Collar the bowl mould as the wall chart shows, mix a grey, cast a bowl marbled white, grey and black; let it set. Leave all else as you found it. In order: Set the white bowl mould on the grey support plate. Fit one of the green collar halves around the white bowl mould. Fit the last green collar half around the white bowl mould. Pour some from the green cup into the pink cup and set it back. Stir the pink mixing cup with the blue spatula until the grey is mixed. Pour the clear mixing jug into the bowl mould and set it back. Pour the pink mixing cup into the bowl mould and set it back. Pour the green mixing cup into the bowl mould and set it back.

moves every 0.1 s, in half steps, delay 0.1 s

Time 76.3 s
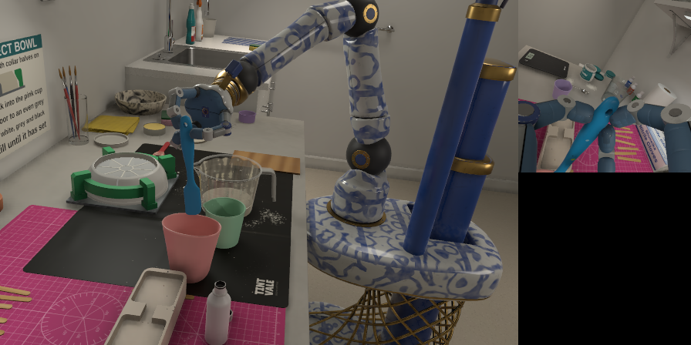C524 R475560417469518407405500532016t500480630i510508630m489509630e556514516

R496552495
R493576492
R495584491
R496584495
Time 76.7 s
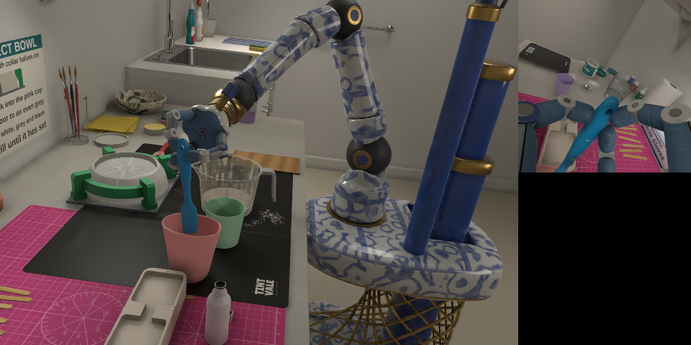C524 R474571415469517407405500532016t500480630i510508630m489509630e548517519

R498574499
R500558500
R502542499
R502522499
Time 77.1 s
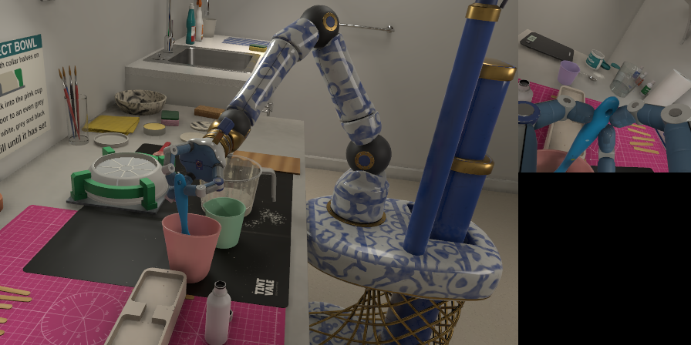C524 R474585415469517407405500532016t500480630i510508630m489509630e536523521

hold
R500500500
hold
hold
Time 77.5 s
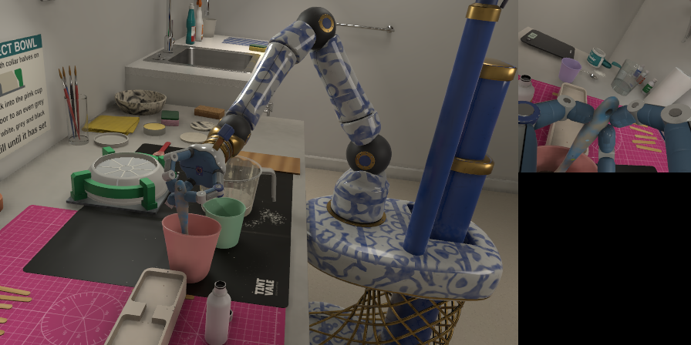C524 R474587415469518407405500532016t500480630i510508630m489509630e534524521

hold
hold
hold
R498504501
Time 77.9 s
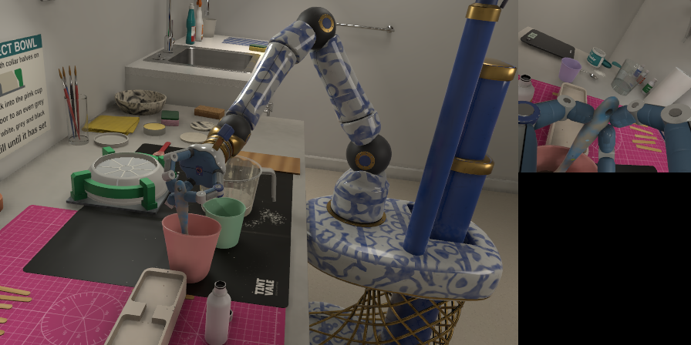C524 R474587415469518407405500532016t500480630i510508630m489509630e534524521

R499508502
R499510502
R499510502
R499510502
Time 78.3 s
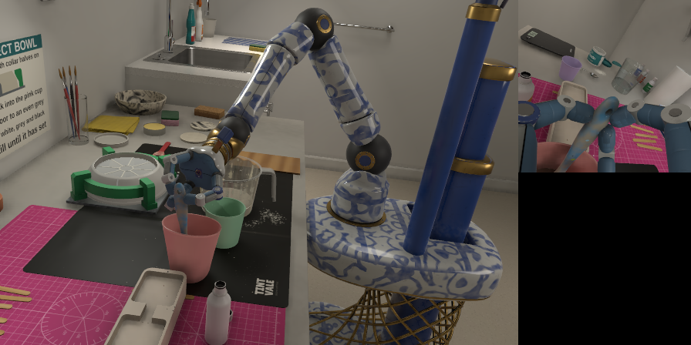C524 R473589415469518407405500532016t500480630i510508630m489509630e533525521

R499510502
R499508502
R497508503
R500500500
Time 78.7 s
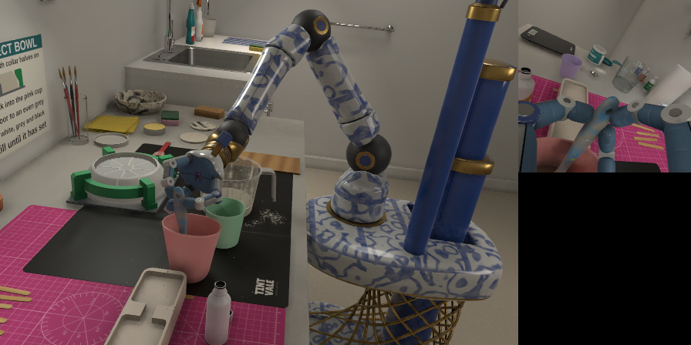C524 R473591416469517407405500532016t500480630i511508630m490509630e531526521

hold
hold
hold
hold
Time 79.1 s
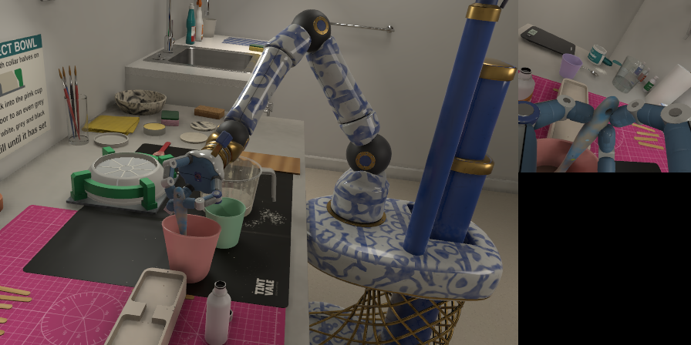C524 R473591415469518407405500532016t500480630i511508630m490508630e531526521

hold
R498498501498500501500
R497494503487500504500
R495492506478500509500
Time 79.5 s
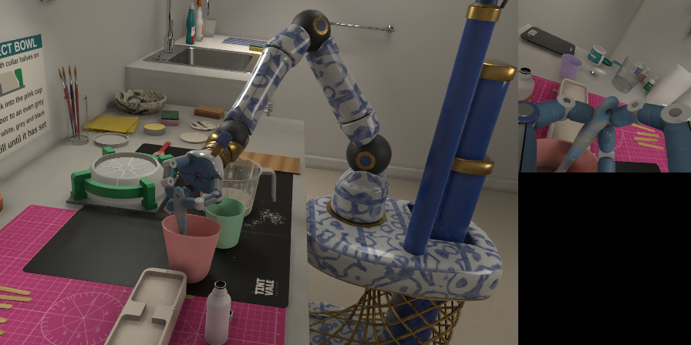C524 R473591415469516406405500532016t500480630i511508630m490508630e531526521

R495496506495500510500
R498500501521500507500
R502504499533500492500
R500508500527500480500
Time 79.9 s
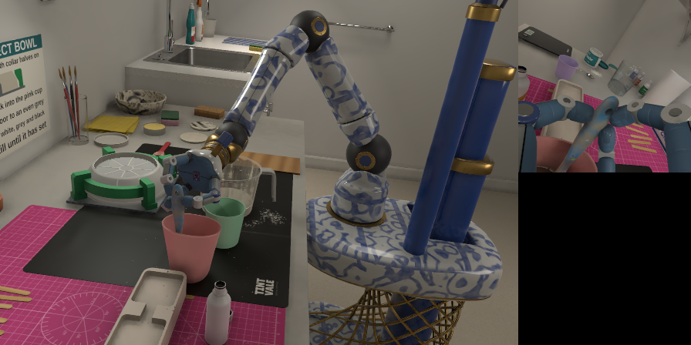C524 R472590416468517407405495531016t500480630i511508630m490508630e531526521

R498504501503502480500
R498496501477502492500
R501492502467500508500
R501492502475500520500
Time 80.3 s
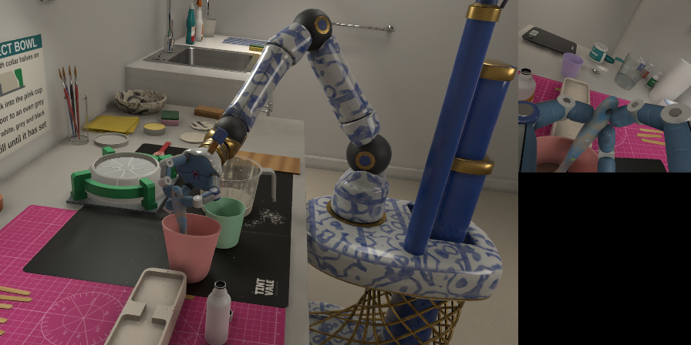C524 R472590416469517406405505532016t500480630i511508630m490508630e532525521

R500496500499500519500
R500500500523500508500e528478490
R502506499531500493500
R500510500526502482500
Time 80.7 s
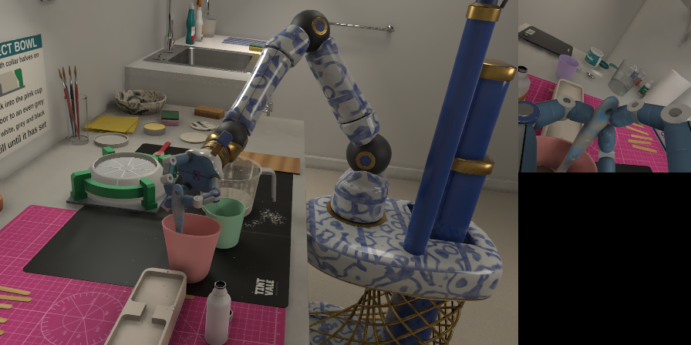C524 R472590416468517407405495531016t500480630i511508630m490508630e531526521

R498504501503502482500
R500494500478500490500
R501492502466500506500
R500492500473502520500
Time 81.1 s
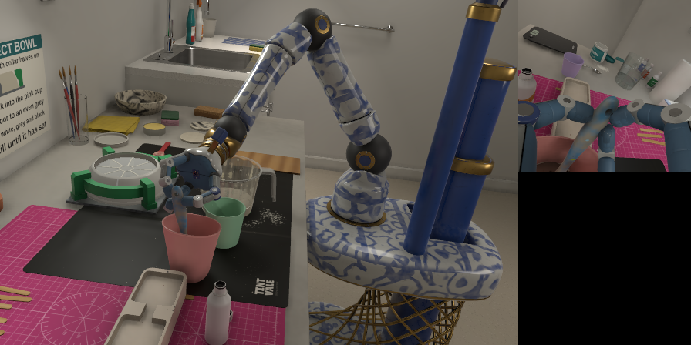C524 R472590416470518406405505531016t500480630i511508630m490508630e532525521

R500496500497502520500
R500502500523500508500
R502506499533500492500e540472493
R500508500528500482500
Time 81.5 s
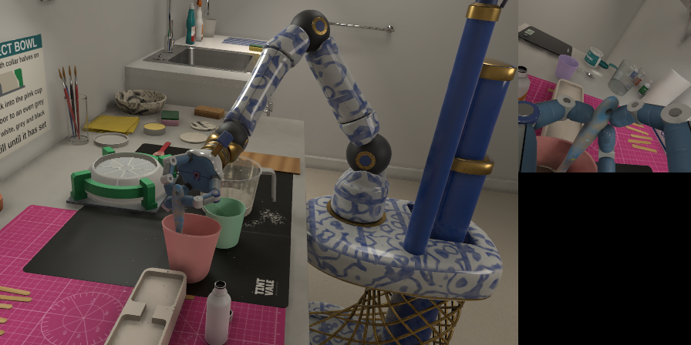C524 R472590416468518407405495532016t500480630i511508630m490508630e531526521

R499504502501500483500
R498494501477500492500
R500492500466500506500i496488493m502487493
R501492502472502518500
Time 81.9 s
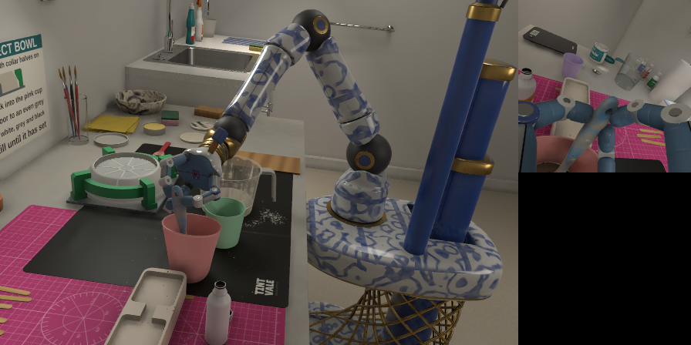C524 R472590416470517406405505531016t500480630i511508630m490508630e531526522

R501498502499502519500
R500502500524500510500
R502504499533500492500
R498508501527500480500
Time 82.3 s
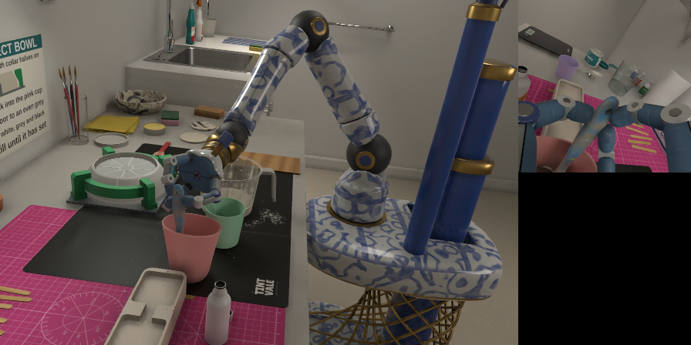C524 R473590416468517407405495531015t500480630i510508630m489508630e530526522

R498504501503502480500
R498496501477502492500
R500492500467500508500
R501492502473500520500
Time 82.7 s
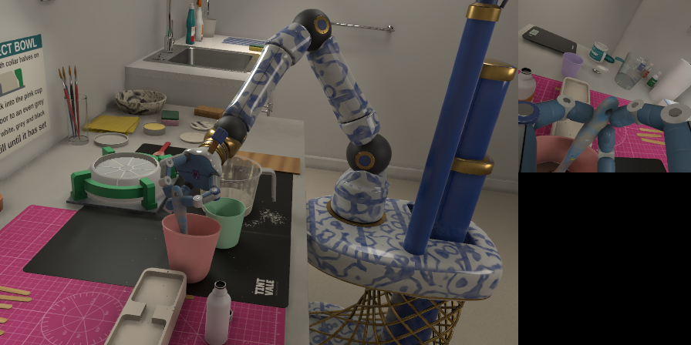C524 R472590416469517406405505532015t500480630i510508630m489508630e532526522

R501498502499500517500
R500502500523502508500
R501504498533500492500e541472490
R502508499526500482500
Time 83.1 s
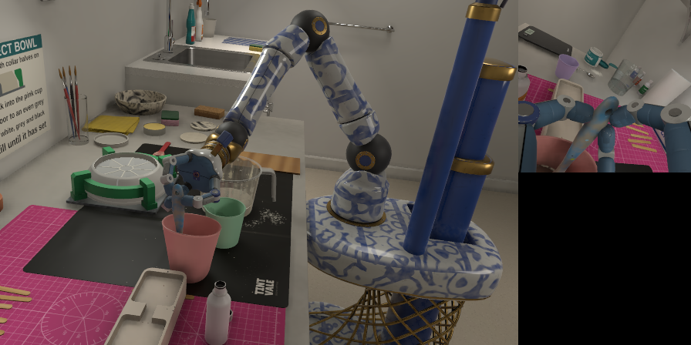C524 R472590416468517407405495532015t500480630i510508630m489508630e531526521

R497504503501502483500
R500494500477500492500
R500492500469500507500
R501492502472500518500
